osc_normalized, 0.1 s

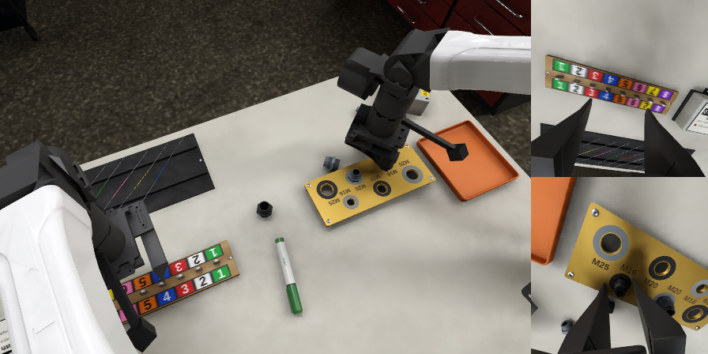R 411 -166 35, 0 1 -100, -52 85 1, 36. L 415 351 115, 1 5 -100, 5 100 5, 75. Camera 241 217 612, 42 -23 -88, -52 -85 -3

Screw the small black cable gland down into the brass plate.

[-0.005, -0.001, -0.008, -0.008, 0.008, 0.330, 0.04, 0.000, 0.000, 0.000, 0.000, 0.000, 0.000, -1.00]
